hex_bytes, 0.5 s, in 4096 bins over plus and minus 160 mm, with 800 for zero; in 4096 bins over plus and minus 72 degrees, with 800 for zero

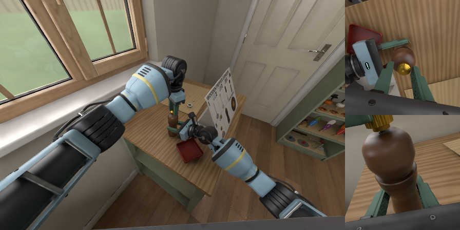R -2 486 424, -76 33 56, 59 0 81, 46. L 5 372 420, -1 100 0, -48 0 88, 33. Base. Camera 567, 0 69 72, 100 0 0

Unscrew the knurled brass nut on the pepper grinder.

800800800800800800AB87FF804805800803C87B44800800800
